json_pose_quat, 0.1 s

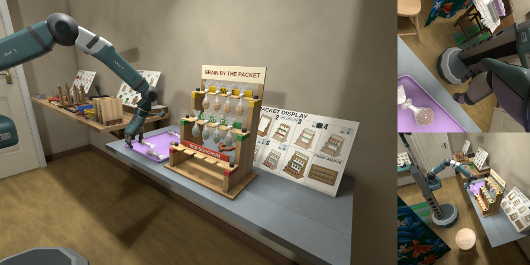R 481 -261 95, 24 21 -95, -97 12 -22, 20, tips 15 22 124, 16 71 125, 6 44 74. Base. Camera -121 -891 446, 84 43 -33, 46 -89 4
{"arm": {"position": [0.481, -0.261, 0.095], "rotation": [0.164, -0.662, 0.732, -0.003], "gripper": 0.020, "thumb": [0.015, 0.022, 0.124], "index": [0.016, 0.071, 0.125], "middle": [0.006, 0.044, 0.074]}, "base": [0.000, 0.000, 0.000]}

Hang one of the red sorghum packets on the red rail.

{"arm": {"position": [0.477, -0.221, 0.083], "rotation": [0.104, -0.645, 0.753, 0.071], "thumb": [0.015, 0.021, 0.124], "index": [0.015, 0.070, 0.125], "middle": [0.006, 0.043, 0.074]}}
